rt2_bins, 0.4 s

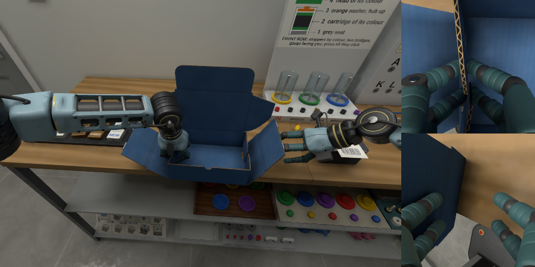R 515 -209 920, 25 66 -71, 18 -75 -63, 55, tips 19 -36 131, 19 36 131, -19 36 132, -19 -36 132. L 524 109 869, 23 0 -97, -1 -100 0, 0, tips 19 3 130, 19 -9 130, -19 -6 128, -19 7 130. Base. Camera 132 4 1350, 72 5 -70, 7 -100 0

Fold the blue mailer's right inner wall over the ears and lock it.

0 134 182 138 117 112 124 129 128 128 128 128 128 128 128 128 128 128 128 128 128 128 128 128 128 128 255 128 128 128 128 128 128 128 128 128 128 128 128 128 128 128
